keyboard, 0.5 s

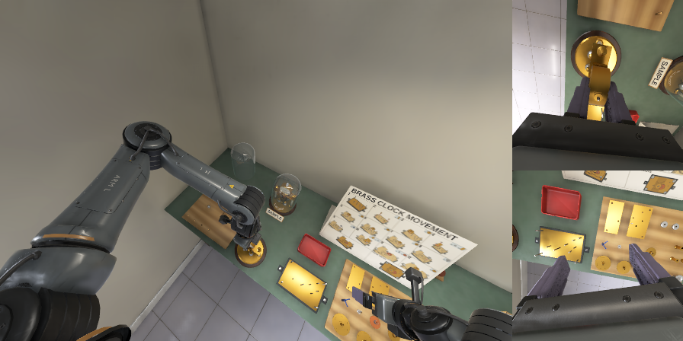R 341 620 -4, 6 97 25, 97 0 -22, 94. L -27 698 177, 2 100 2, 55 -3 83, 27. Base. Camera 881, 0 81 59, 100 0 0

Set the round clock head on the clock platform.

L> f4 w1 x27
